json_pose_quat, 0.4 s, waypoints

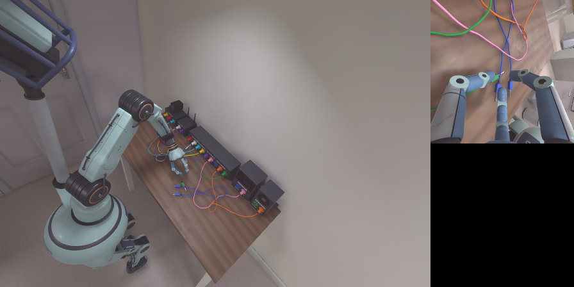R 423 -53 899, 4 -71 -70, -86 -38 34, 29, tips 0 -22 146, 19 11 147, -20 11 147. Base. Camera -31 -554 1889, 56 41 -72, 72 -67 18
{"arm": {"position": [0.423, -0.053, 0.899], "rotation": [0.327, 0.806, -0.449, 0.205], "gripper": 0.029, "thumb": [0.000, -0.022, 0.146], "index": [0.019, 0.011, 0.147], "middle": [-0.020, 0.011, 0.147]}, "base": [0.000, 0.000, 0.000]}

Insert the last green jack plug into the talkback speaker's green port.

{"arm": {"position": [0.407, -0.041, 0.844], "rotation": [0.338, 0.738, -0.564, 0.152], "gripper": 0.028, "index": [0.019, 0.011, 0.146], "middle": [-0.019, 0.012, 0.146]}}
